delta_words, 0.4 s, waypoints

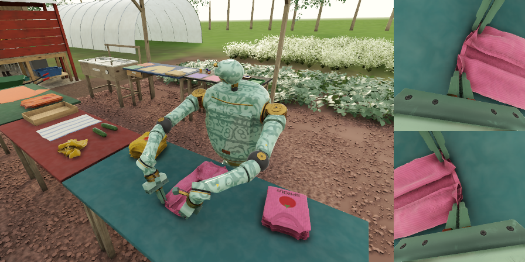R -177 768 716, 34 91 -26, -69 5 -72, 3. L -73 767 636, -37 89 24, 47 -4 88, 4. Base. Camera 786, -1 48 88, 100 2 0

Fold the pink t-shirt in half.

R right 2 up 6 away 2 ccw 1 close 1 L right 2 up 4 away 2 cw 1 close 4 B500500500
